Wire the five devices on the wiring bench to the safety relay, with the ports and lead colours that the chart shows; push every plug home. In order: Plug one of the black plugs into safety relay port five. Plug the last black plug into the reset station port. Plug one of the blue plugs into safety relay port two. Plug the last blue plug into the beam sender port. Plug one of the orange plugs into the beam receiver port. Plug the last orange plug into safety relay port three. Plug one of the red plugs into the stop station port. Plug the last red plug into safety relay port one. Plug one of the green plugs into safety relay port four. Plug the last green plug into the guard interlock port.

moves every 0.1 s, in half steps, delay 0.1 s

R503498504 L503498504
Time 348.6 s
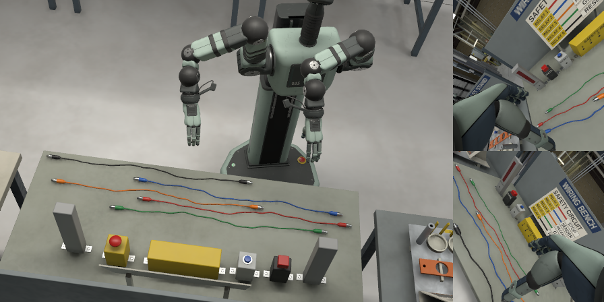C553 R499867547500600501513501401081t513490603i518589604m503590605r489590602e544789595 L593853524500600500486500599080t513510603i518411604m503411605r489410602e636799598

R503494504 L503494504
R502482502e498486498 L503484504e498486498
R500466502e497468496 L503468504e497470496
R503454504e498458498 L502454502e498460498
R503446504e500456502 L503446504e494458501
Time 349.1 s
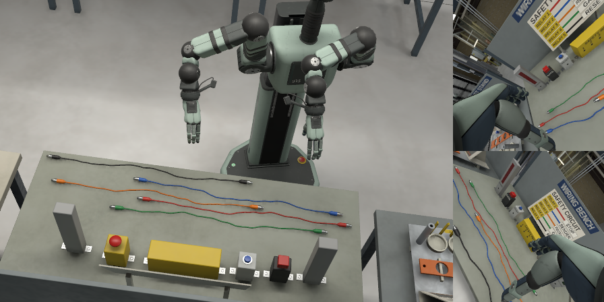C553 R499860547500600501513501401081t513490603i518589604m503590605r489590602e544783595 L593847524500600501486499599080t513510603i518411604m503411605r489410602e636793598

R502446502e500458502 L501446504e494458501
R501454504e498460498 L503454504e496460499
R503460504e497460496 L502462502e497462496
R502460502e497460496 L502460502e497460496
R502456502e497458496 L503456504e498460498
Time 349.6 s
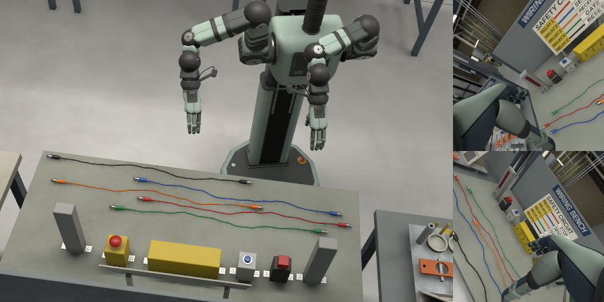C553 R499848547500600501513501401081t513490603i518589604m503590605r489590602e545772596 L593834524500600501486499599080t513510603i518411604m503411605r489410602e635782598

R503454504e498458498 L503454504e498460498
R503458504e497460496 L503460504e500460498
R503468504e496462490 L503470504e501462494
L503484504
R500496502
